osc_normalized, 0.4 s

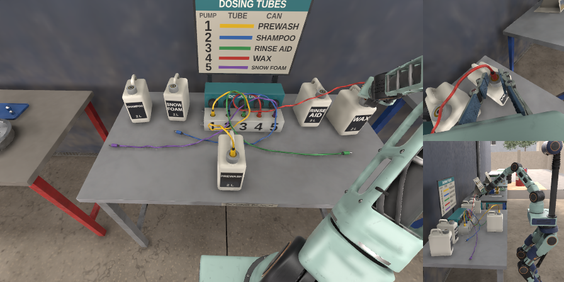R 656 -461 989, 66 -49 -58, -60 -80 -1, 30. Base. Camera -2 137 1450, 66 2 -75, 3 -100 0

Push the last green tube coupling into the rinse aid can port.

[-0.174, 0.126, 0.133, 0.014, 0.022, 0.063, 0.57, 0.000, 0.000, 0.000]
